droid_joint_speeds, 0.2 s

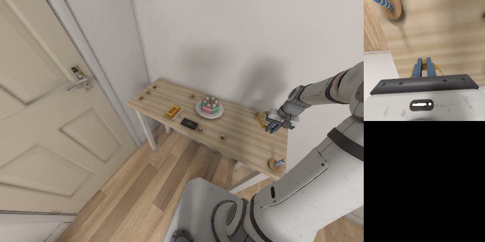R joints 8 17 114 0 49 -5, 515 -62 889, 1 0 -100, 5 100 0, 11. Torso joints 383. Base. Camera -9 184 1408, 56 28 -78, 45 -89 0

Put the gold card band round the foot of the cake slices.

[-0.45, -0.13, -0.06, 0.00, 0.18, 0.46, 0.92, 0.000, 0.000, 0.000, 0.00]
